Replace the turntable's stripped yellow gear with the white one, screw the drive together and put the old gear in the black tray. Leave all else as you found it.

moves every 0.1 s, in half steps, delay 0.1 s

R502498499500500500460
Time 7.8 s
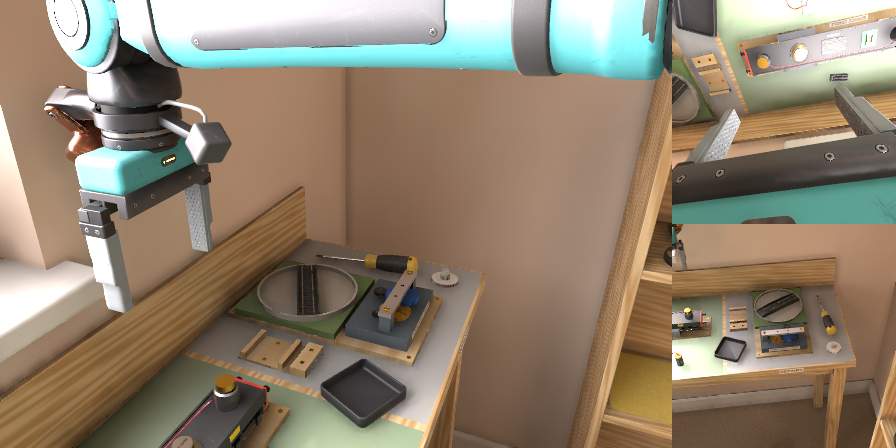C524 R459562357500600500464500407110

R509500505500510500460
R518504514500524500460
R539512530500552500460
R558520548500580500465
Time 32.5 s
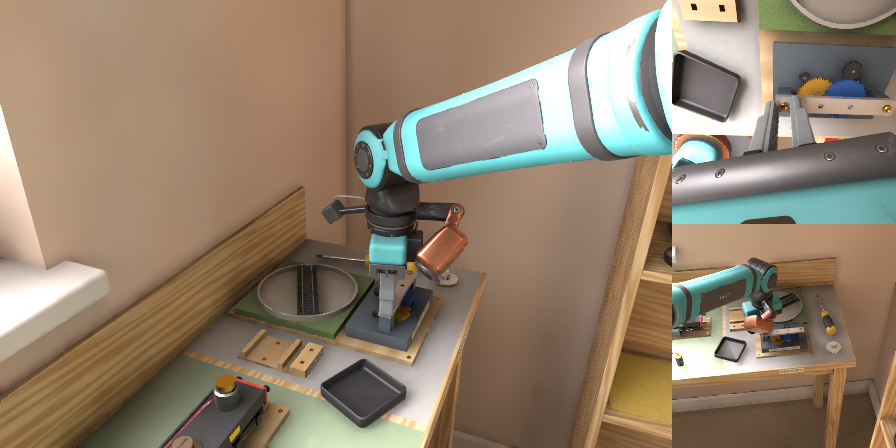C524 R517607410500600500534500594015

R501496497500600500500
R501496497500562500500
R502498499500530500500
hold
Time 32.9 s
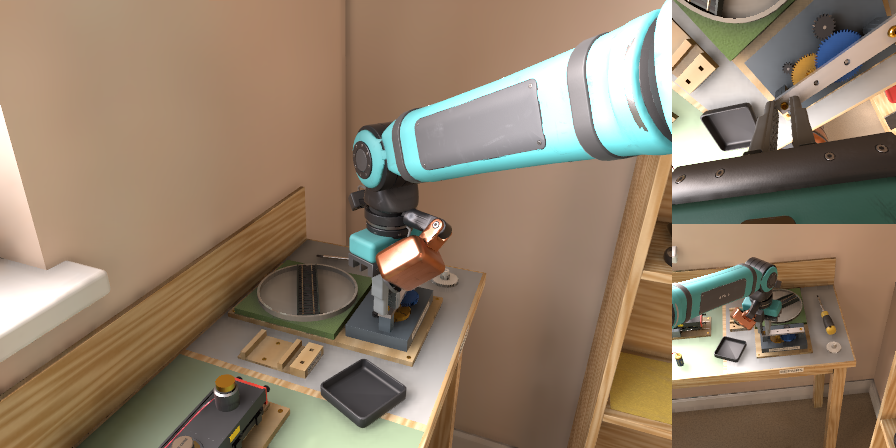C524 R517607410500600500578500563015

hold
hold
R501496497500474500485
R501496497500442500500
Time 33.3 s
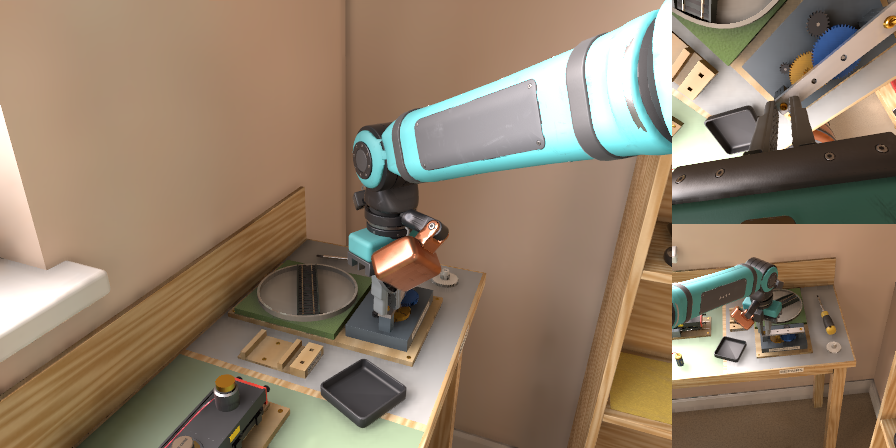C524 R517607410500600500578500562015

R501496497500406500500
R501498497500382500500
R501498497500368500500
R499498498500362500500
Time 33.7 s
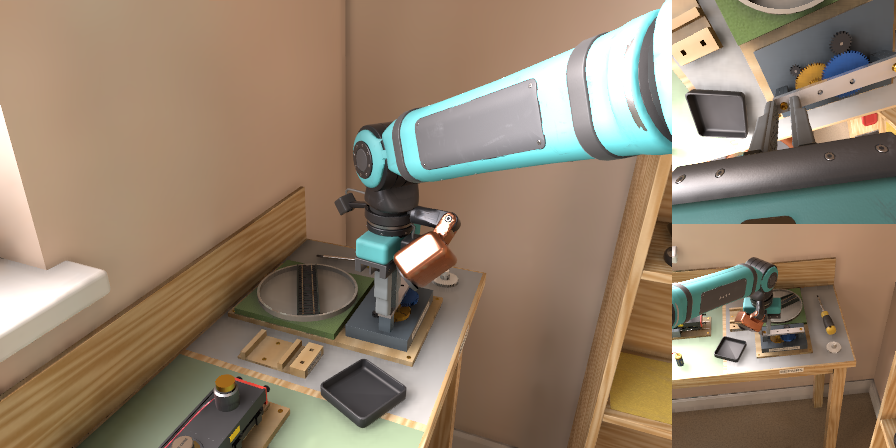C524 R517607410500600500534500594015

R499496498500360500500
R499496498500360500500
R501496497501360502500
R501496497501360502500
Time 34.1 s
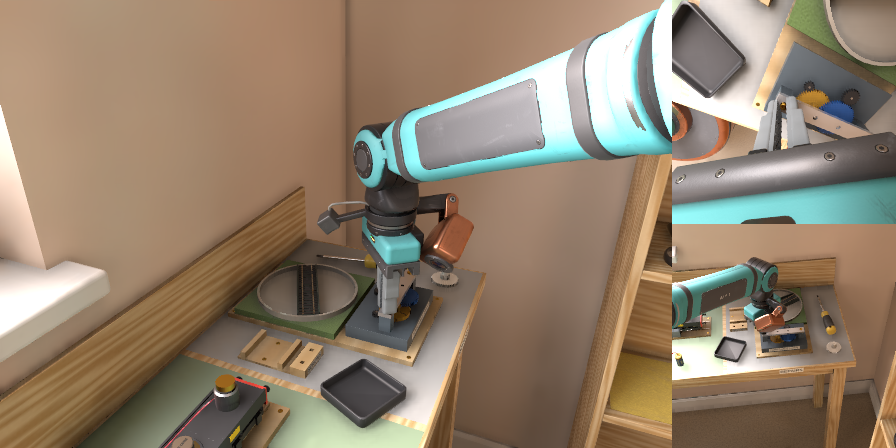C524 R517607410500600500454500589008

R501496497503360501500
R501496497502358499500
R501496497502358499500
R501496497500360500500
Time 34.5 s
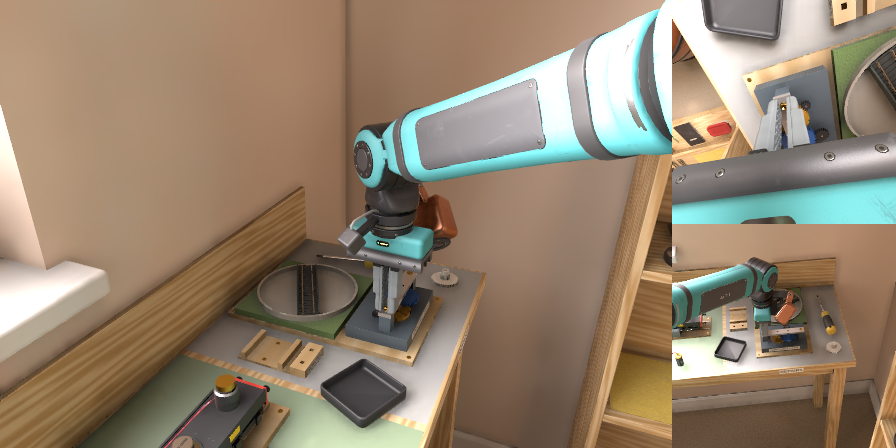C524 R517607410500600500403500526008

R501496497500360500500
R501496497500360500500
R501496497500360500500
R501496497500360500500
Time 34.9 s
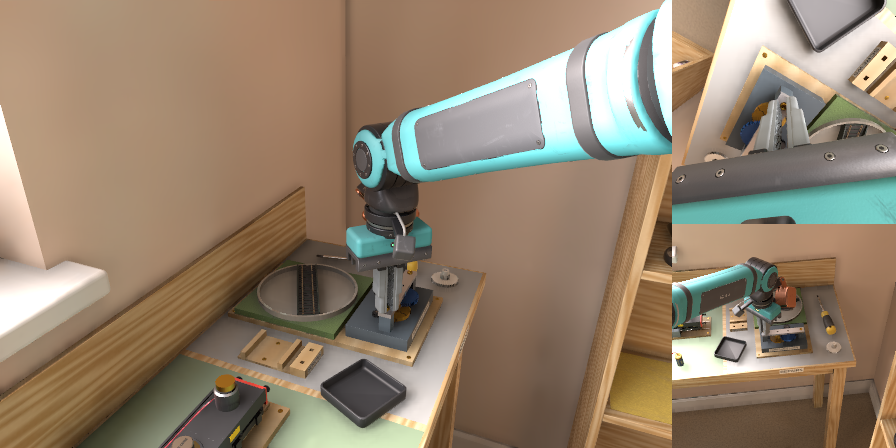C524 R517607410500600500416500446008

R501496497500360500500
R501496497500360500500
R501496497498360501500
R501496497498360501500
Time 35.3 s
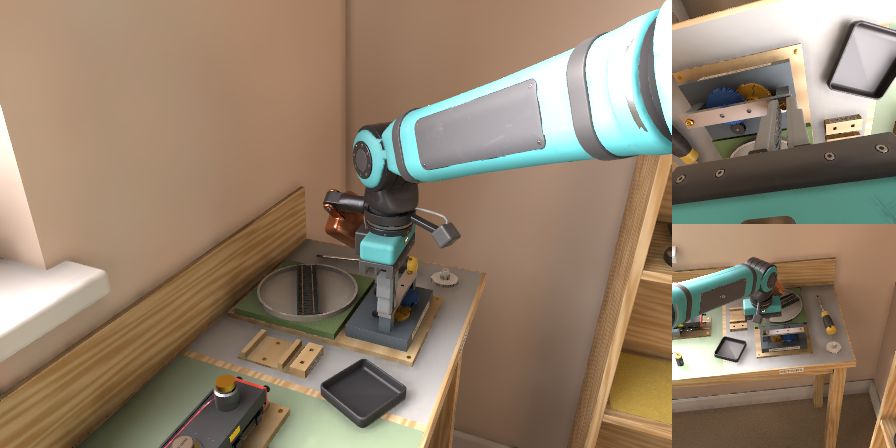C524 R517607410500600501482501402008

R501496497500360500500
R501496497500358500500
R501496497500358500500
R501496497500360500500
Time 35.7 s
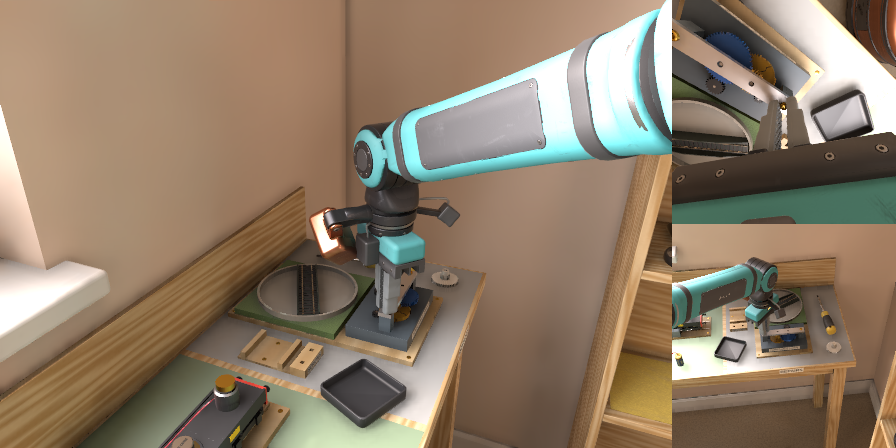C524 R517607410500600500561500421008

R501496497500360500500
R501498497500364500500
R501498497500378500500
R501498497500406500510
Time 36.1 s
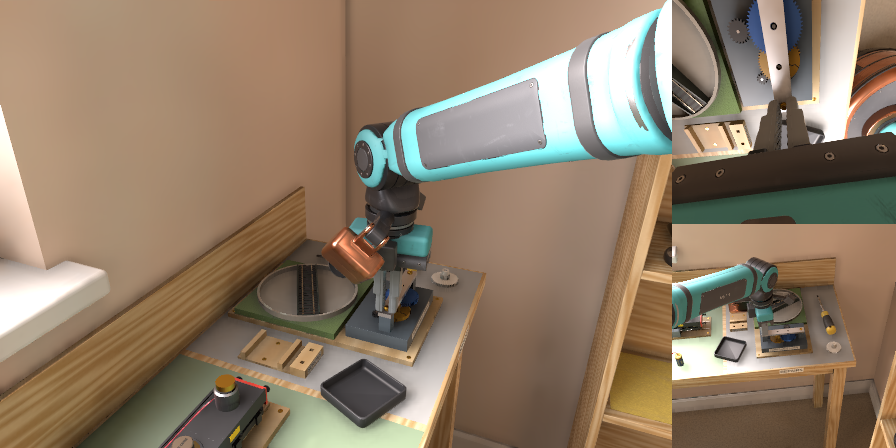C524 R517607410499600500600501490008

R501498497500464500507
R501496497499526498500
R502496499499582498500
R502496499500616500500
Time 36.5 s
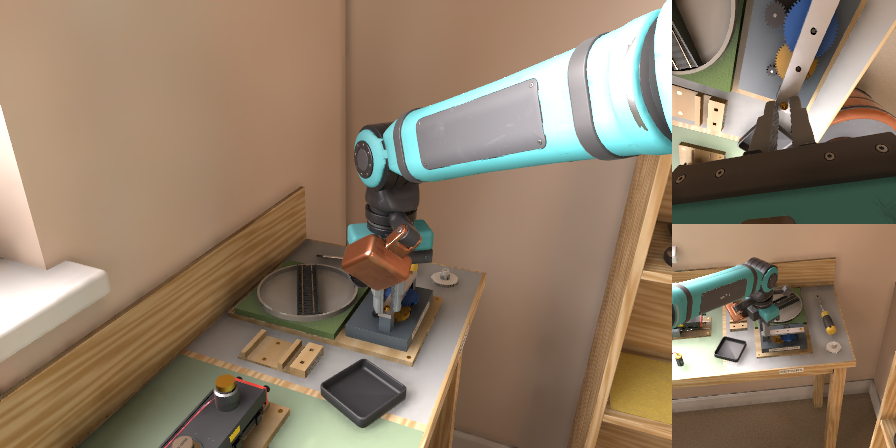C524 R517607410500600500600500507015

R501498497500632500500
R501498497500638500500
R501498497500640500500
R501496497500640500500
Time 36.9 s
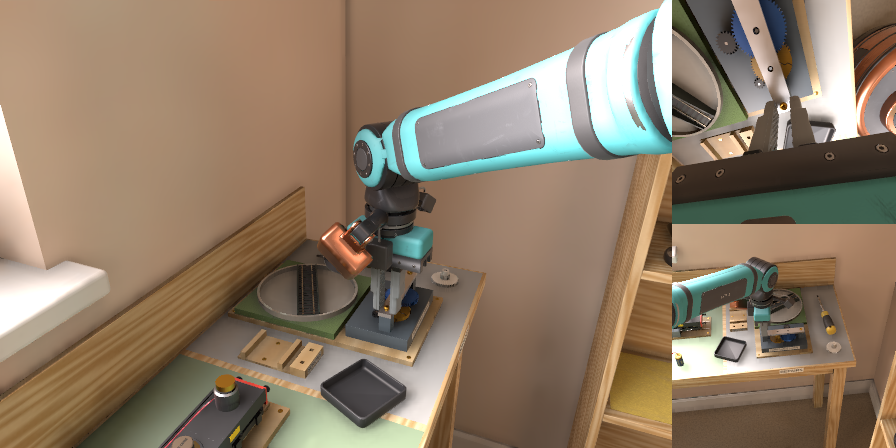C524 R517607410500600499577500436015

R501496497502640499500
R501496497502640499500
R501498497501640502500
R501498497501642502500
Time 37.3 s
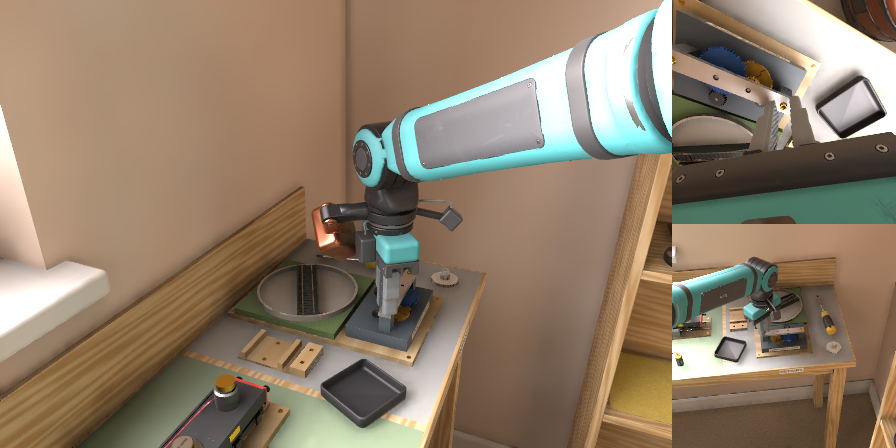C524 R517607410500600500504500400015

R502496499501642502500
R500496500500640500500
R499498498500640500500
R501498497500640500500
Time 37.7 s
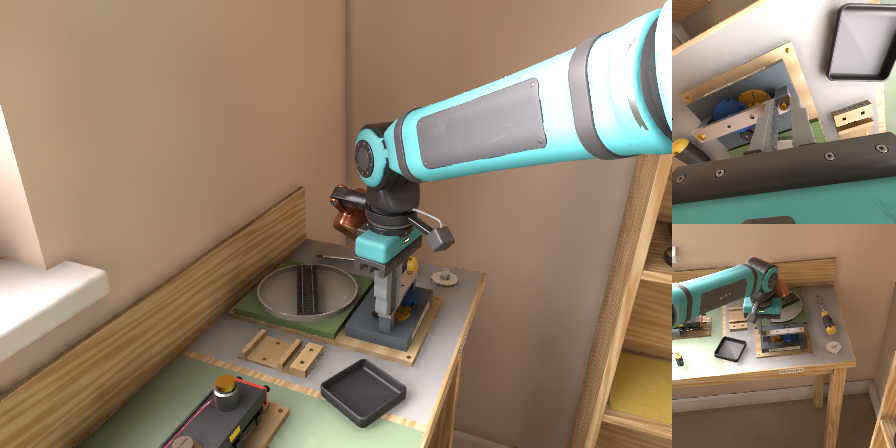C524 R517606410499600500429499430015

R501498497500640500500
R501496497500640500500
R501498497499640498500
R501498497499640498500
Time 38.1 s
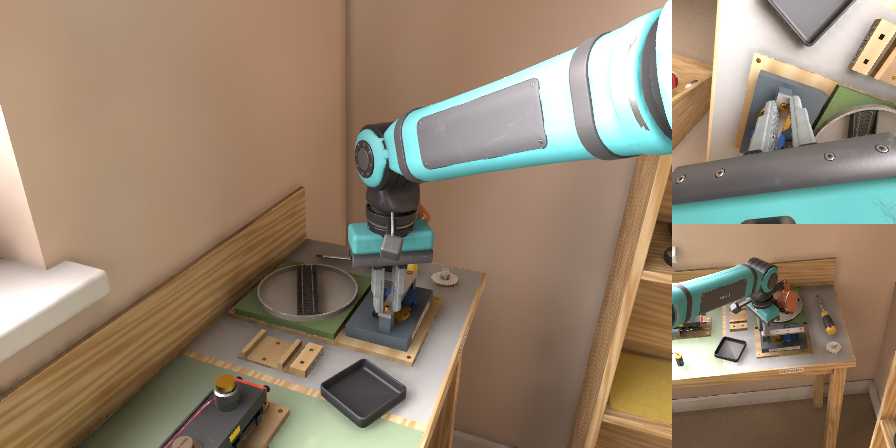C524 R517607410499600500400499505015

R502498499500640500500
R502496499500640500500
R501496497500640500500
R501496497500640500500
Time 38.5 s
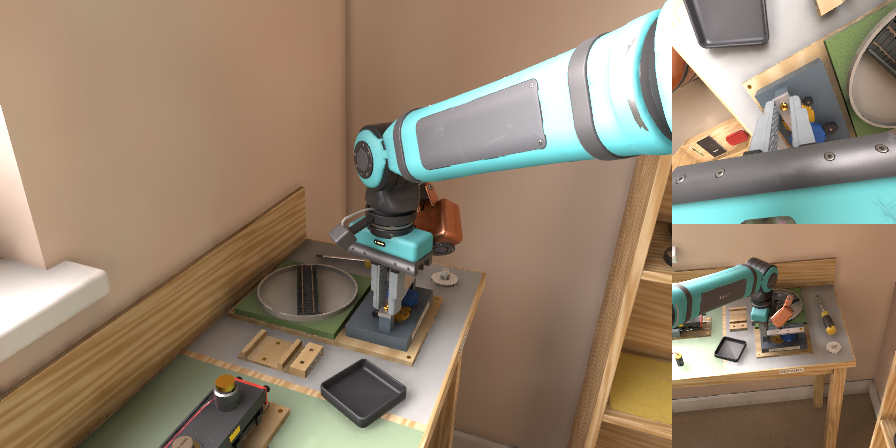C524 R517607410500600500436499577015

R499498498500640500500
R501498497500640500500
R501498497498642501500
R501496497498638501500
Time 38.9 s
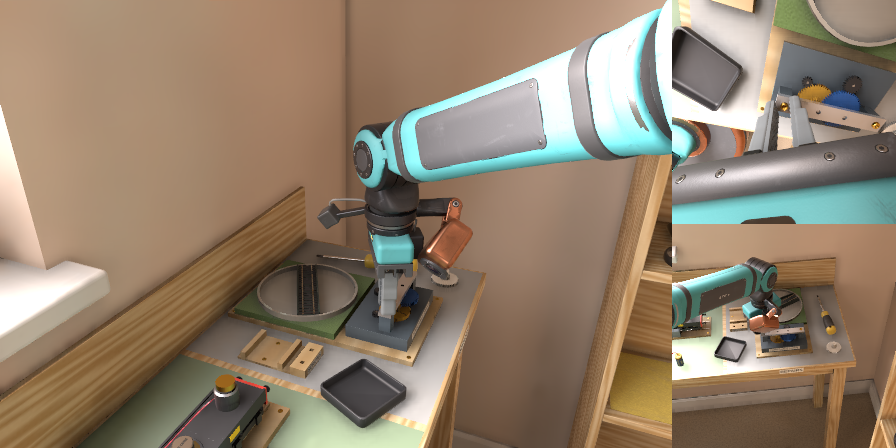C524 R517607410500600501514499599015

R502496499500622500500
R502498499500598500500
R501498497500562500500
R501498497500532500500
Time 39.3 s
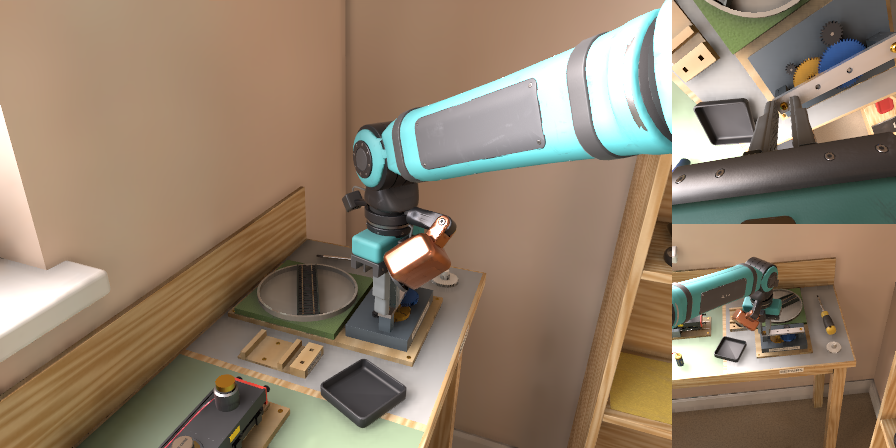C524 R517607410500600500573500568015

hold
hold
hold
hold
R501496497501476502485
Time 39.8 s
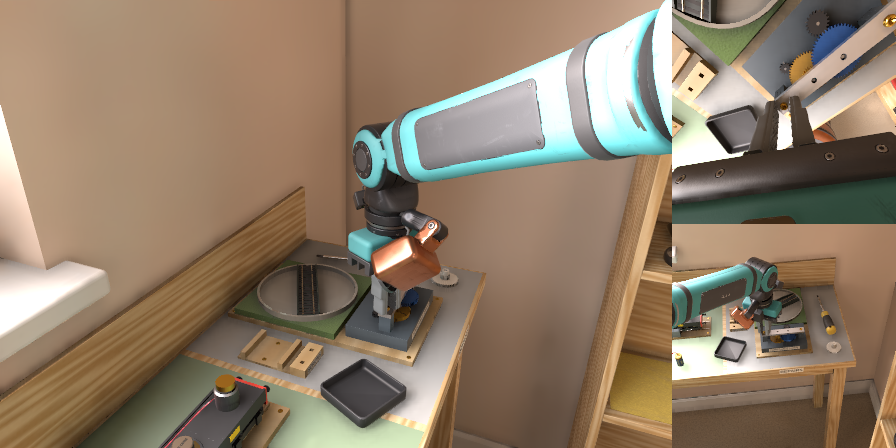C524 R517607410500600500579500561015

R501496497500450500500
R501496497500414500500
R501496497500386500500
R501496497500368500500
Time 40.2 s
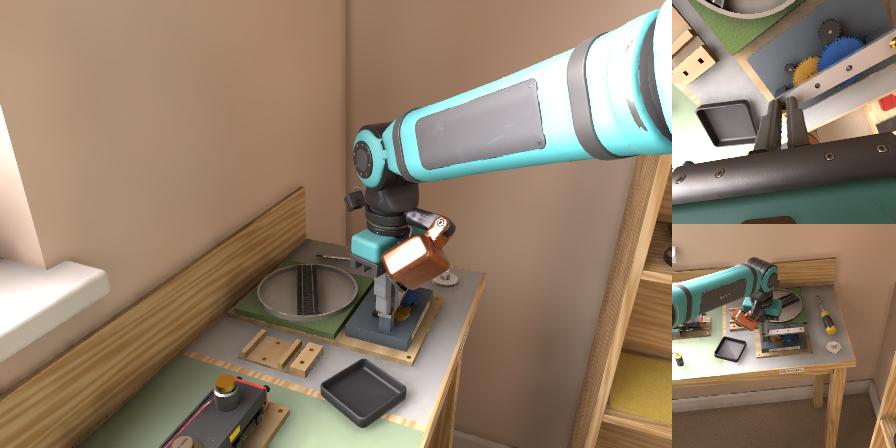C524 R517607410500600500555500583008

R501496497500362500500
R501496497502360499500
R501496497500360500500
R501496497500360500500
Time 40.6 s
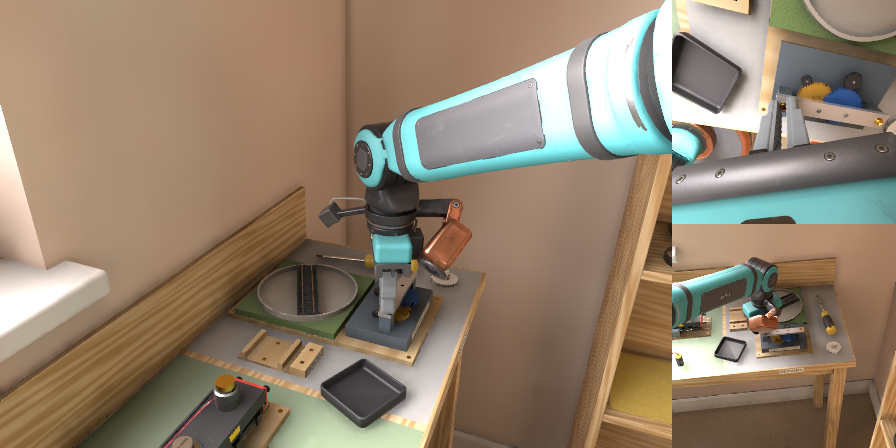C524 R517607410500600500467500595008

R501496497500360500500
R501496497501360502500
R501496497501360502500
R501496497501360502500
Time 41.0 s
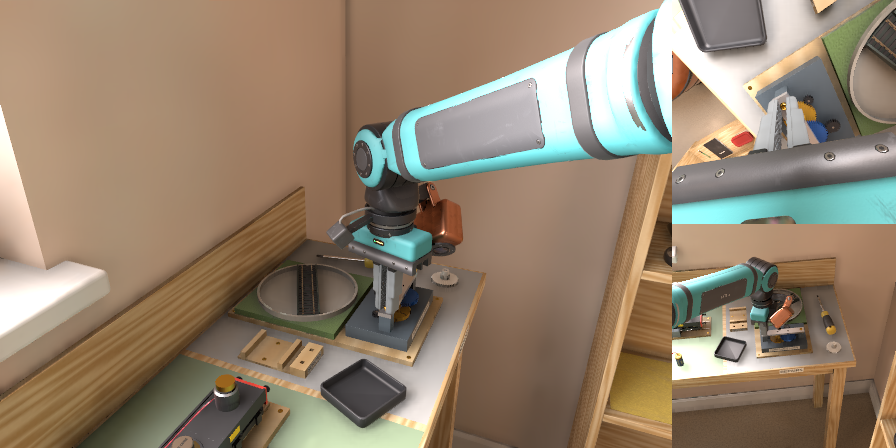C524 R517607410500600500413500549008

R501496497502360499500
R501496497502360499500
R501496497500360500500
R501496497500360500500
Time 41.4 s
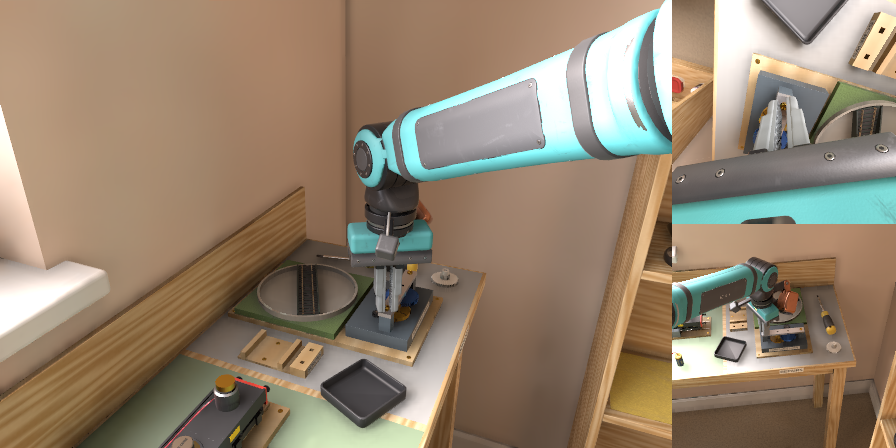C524 R517607410500600500405500469008

R501496497500358500500
R501496497500358500500
R501496497500360500500
R501496497498360501500
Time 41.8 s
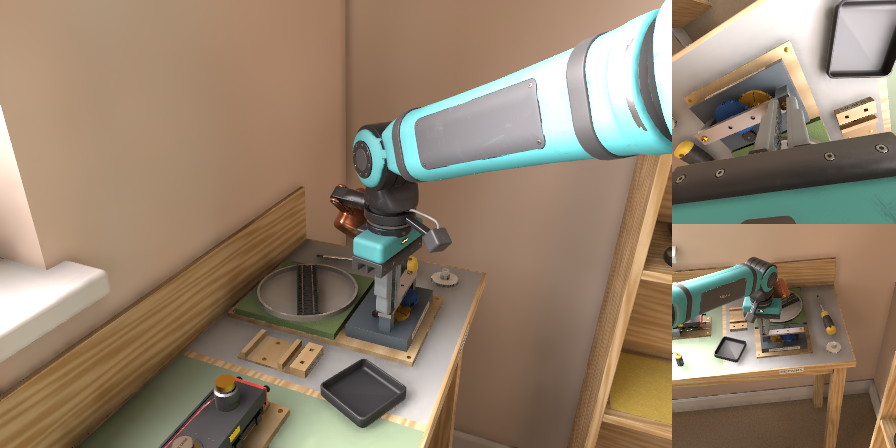C524 R517607410500600500459500409008

R501496497498360501500
R501496497500360500500
R501498497500364500500
R501498497500384500500
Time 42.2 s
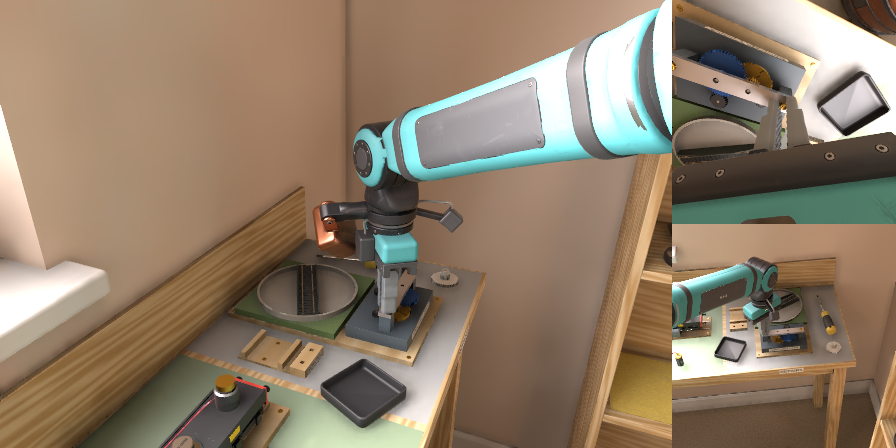C524 R517606410500600500539500408008

R501498497500412500510
R502496499500468500507
R501496497500522500500
R501496497500576500500
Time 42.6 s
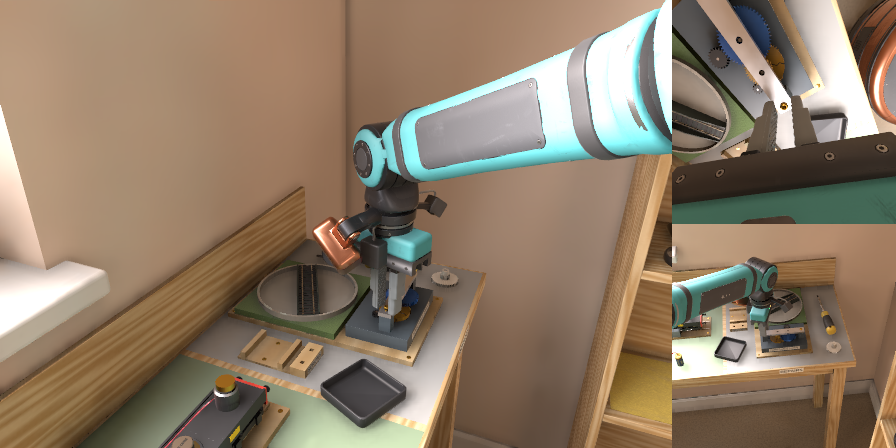C524 R517606410500600500574500433015

R501498497500610500500
R501498497500632500500
R502498499500638500500
R501498497500640500500
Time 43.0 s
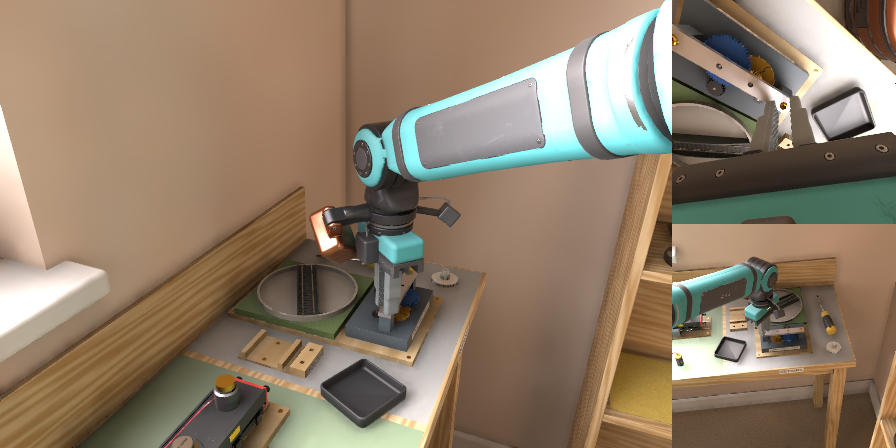C524 R517606410500600500520500402015

R501496497500640500500
R501496497500640500500
R501496497502640499500
R502498499502640499500
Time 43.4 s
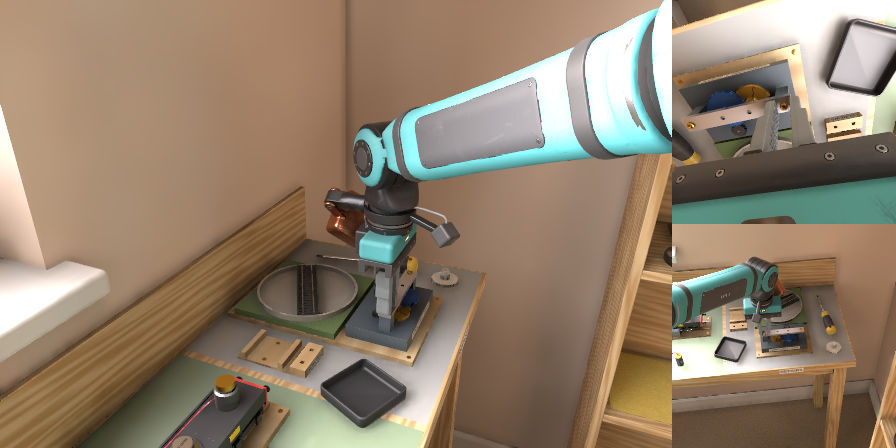C524 R517606410500600499442499419015

R501498497502642499500
R499498498500642500500
R499496498500640500500
R502496499500640500500
